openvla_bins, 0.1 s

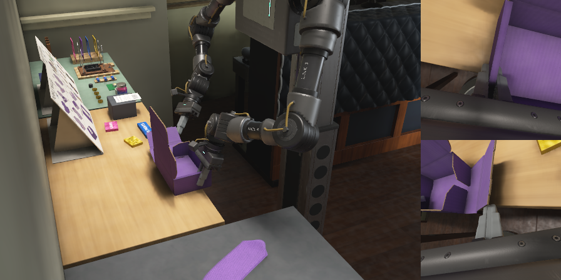R -126 -36 1753, -37 90 -25, -62 -4 79, 0. L -37 139 1492, -34 88 33, -40 -45 80, 9. Base. Camera 1650, -1 -88 -48

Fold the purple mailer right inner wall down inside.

128 126 120 130 129 121 0 128 128 128 128 128 128 10 128 128 128
